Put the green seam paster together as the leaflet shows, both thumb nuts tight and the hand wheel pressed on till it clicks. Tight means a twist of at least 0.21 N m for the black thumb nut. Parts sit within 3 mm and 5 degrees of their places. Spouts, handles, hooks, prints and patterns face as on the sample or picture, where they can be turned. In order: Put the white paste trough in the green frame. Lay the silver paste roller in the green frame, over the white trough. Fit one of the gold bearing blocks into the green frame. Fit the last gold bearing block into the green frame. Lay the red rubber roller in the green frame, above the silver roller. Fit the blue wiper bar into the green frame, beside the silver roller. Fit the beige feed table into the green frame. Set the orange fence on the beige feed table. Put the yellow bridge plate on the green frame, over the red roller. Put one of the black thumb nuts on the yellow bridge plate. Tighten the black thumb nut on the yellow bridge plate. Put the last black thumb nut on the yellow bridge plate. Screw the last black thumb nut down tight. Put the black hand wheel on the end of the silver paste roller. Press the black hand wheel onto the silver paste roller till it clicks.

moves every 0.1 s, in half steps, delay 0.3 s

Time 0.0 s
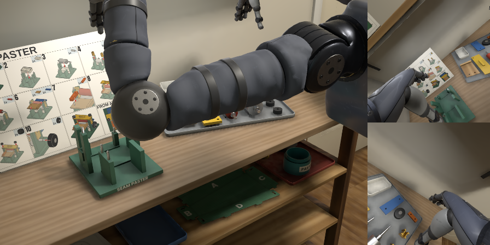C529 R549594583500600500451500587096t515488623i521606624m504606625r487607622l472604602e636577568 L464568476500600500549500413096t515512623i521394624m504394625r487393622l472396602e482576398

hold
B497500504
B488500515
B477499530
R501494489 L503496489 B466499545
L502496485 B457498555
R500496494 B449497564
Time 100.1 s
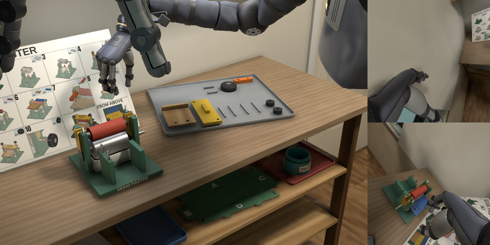C529 R458614507496600501447499415035t515520625i524569625m506569625r490540566l478539559e546578536 L482526321500600500599500489096t515512623i521394624m504394625r487393622l472396602e555533290

R549538559499464498500t500506500i500498500m500499500r500500499
R549538557499464498500t501511498i499496499m500496499r500500498l500501498
R549538557501462498500t500502500i500499500m501500500r499500500l500500501
R549540559501462498500i500502500m500502500r500500501l500500501
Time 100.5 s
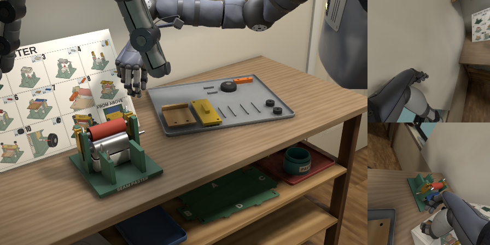C529 R468622520497600500473500404029t515523624i524567625m506567625r490540566l479539559e551576540 L482526321500600500599500489096t515512623i521394624m504394625r487393622l472396602e555533290

R547538560501464498500t499497501m500503501
R547536558501464498500
R543534552499466498500
R539530545499470498500
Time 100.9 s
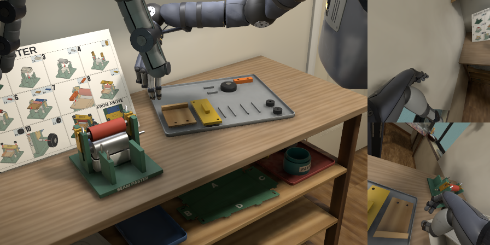C529 R480632534499600500504500400027t515526624i523567625m506568625r490540566l479539560e551574542 L482526321500600500599500489096t515512623i521394624m504394625r487393622l472396602e555533290

R529522531501478498500
R518516520502488499500
R509518510500494500500
R503522503
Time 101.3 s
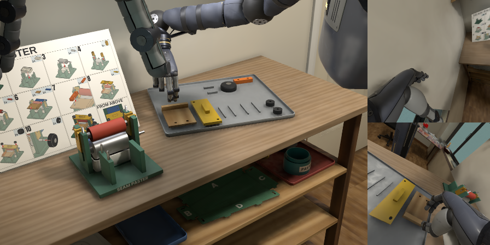C529 R487637543500600500522500402027t515526624i523568625m506568625r490540566l479539560e550573543 L482526321500600500599500489096t515512623i521394624m504394625r487393622l472396602e555533290

R498516499
hold
R500500500
hold
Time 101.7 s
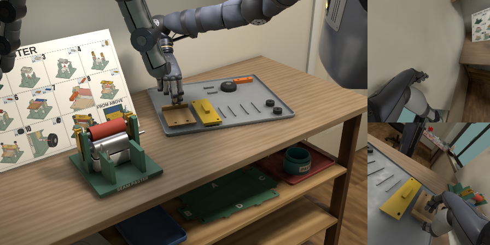C529 R488641544500600500525500403027t515526624i523568625m506568625r490540566l479539560e549573542 L482526321500600500599500489096t515512623i521394624m504394625r487393622l472396602e555533290

hold
R500502500
R500506500
R498508501
R498510501
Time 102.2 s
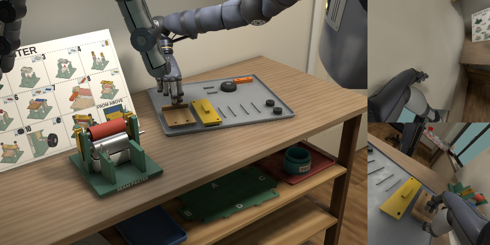C529 R488642544500600500524500403027t515526624i523568625m506568625r490540566l479539560e549573542 L482526321500600500599500489096t515512623i521394624m504394625r487393622l472396602e555533290

R500510500
R502512499
R500512500
R500512500
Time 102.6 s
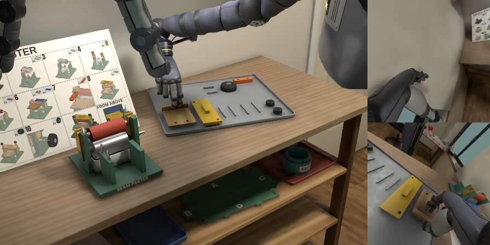C529 R488644544500600500525500403027t515526624i523568625m506568625r490540566l479539560e548574541 L482526321500600500599500489096t515512623i521394624m504394625r487393622l472396602e555533290

hold
hold
R500500500t500502500m500499500
Rt500506500i500496500m500495500
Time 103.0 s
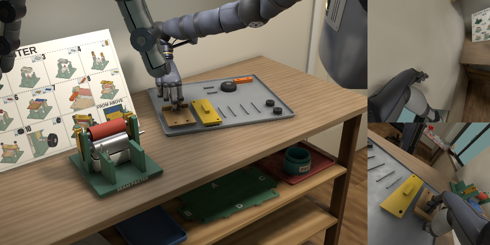C529 R488646544500600500524500403027t515526624i523568625m506568625r490540566l479539560e547574540 L482526321500600500599500489096t515512623i521394624m504394625r487393622l472396602e555533290

Rm500495500
Rt500505500i500496500m500495500
Rt500505500i500496500m500495500
Rt500504500i500496500m500495500
Rt500504500i500496500m500495500
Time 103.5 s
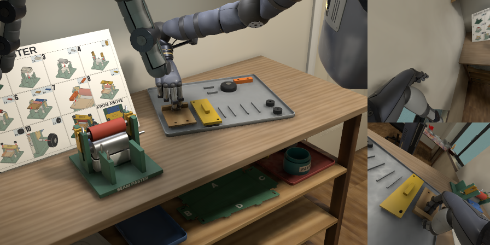C529 R488646544500600500524500403017t515531624i523564625m506563625r490540566l479539560e547574540 L482526321500600500599500489096t515512623i521394624m504394625r487393622l472396602e555533290

Rt500505500i500496500m500494500
Rt500500499i500496500m500500499
Rt500500499i500495500
Rt500508498i500498499m500495498
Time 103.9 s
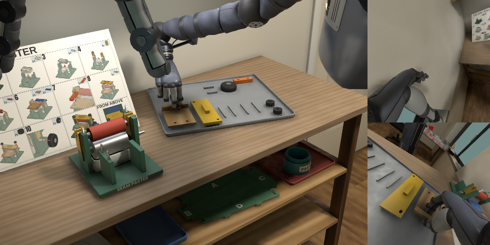C529 R488646544500600500524500403010t515534625i524559625m506558626r490540566l479539560e547574540 L482526321500600500599500489096t515512623i521394624m504394625r487393622l472396602e555533290

Rt501518495i499496498m499490497r500500497l500500498
Rt503526491i498492496m499488495
R501482496500502500500t503525490i498490496m499487494r500500497l501500497
R503456489500504500500r500500497l501501497
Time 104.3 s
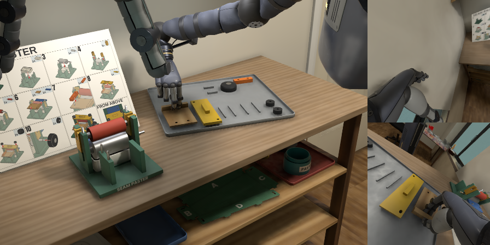C529 R488646544500600500524500403008t515535625i524558625m506557626r490540565l479539559e547574540 L482526321500600500599500489096t515512623i521394624m504394625r487393622l472396602e555533290

R508440469500512500500r500500497
R517436441500524500500t502523491r500500497l500500498
R522444421500532500500r500500497l500500498
R523454411500536500500
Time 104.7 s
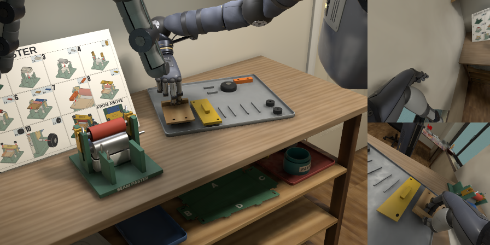C529 R489636539500600500518500402006t516536624i524558625m506557626r490540561l479540555e553574543 L482526321500600500599500489096t515512623i521394624m504394625r487393622l472396602e555533290

R516462408498538501500r500501497l500501498e562502514
R509464411498538501500
R501464413498538499500
R494464417498538501500r499501499l500501498
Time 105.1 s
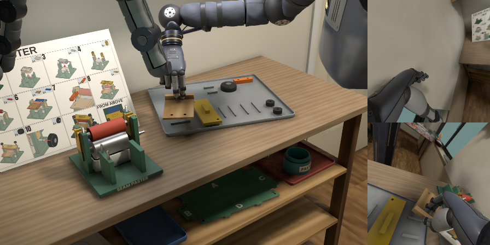C529 R494626520500600501491501400007t516536624i524558625m506557626r490541558l479540553e569575548 L482526320500600500599500489096t515512623i521394624m504394625r487393622l472396602e555533290

R486464419498538501500
R480464418498538501500
R474464420498538501500m499486493r500502499
R466464422500540500500
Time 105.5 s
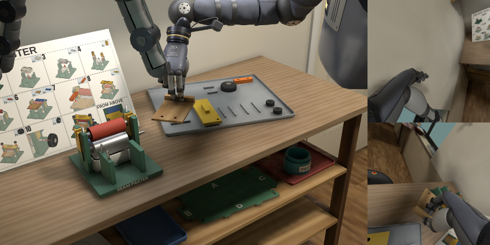C529 R492620504500600500466500406007t516536624i524558625m506557626r490541557l478541551e573577547 L482526321500600500599500489096t515512623i521394624m504394625r487393622l472396602e555533290

R457464425500540500500
R449464427498538501500
R446466430498536501500
R442472433500536500500
